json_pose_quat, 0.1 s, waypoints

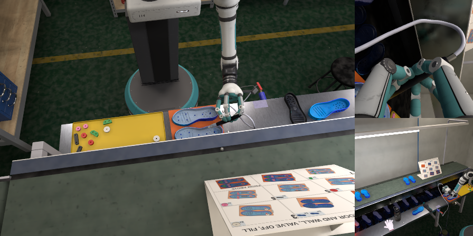R 668 254 182, 97 -18 -17, -10 -91 40, 16, tips 0 -10 139, 11 -9 141, 9 17 143, -8 18 144, -11 -9 141. Base. Camera 1037 -17 1035, -43 6 -90, 15 99 0
{"arm": {"position": [0.668, 0.254, 0.182], "rotation": [0.190, 0.761, 0.089, 0.614], "gripper": 0.016, "thumb": [0.000, -0.010, 0.139], "index": [0.011, -0.009, 0.141], "middle": [0.009, 0.017, 0.143], "ring": [-0.008, 0.018, 0.144], "little": [-0.011, -0.009, 0.141]}, "base": [0.000, 0.000, 0.000]}

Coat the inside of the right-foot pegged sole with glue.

{"arm": {"position": [0.667, 0.254, 0.183], "rotation": [0.190, 0.760, 0.087, 0.615], "gripper": 0.001, "thumb": [0.001, 0.000, 0.133], "index": [0.002, 0.016, 0.129], "middle": [0.007, -0.016, 0.122], "ring": [-0.008, -0.016, 0.122], "little": [-0.002, 0.013, 0.130]}}
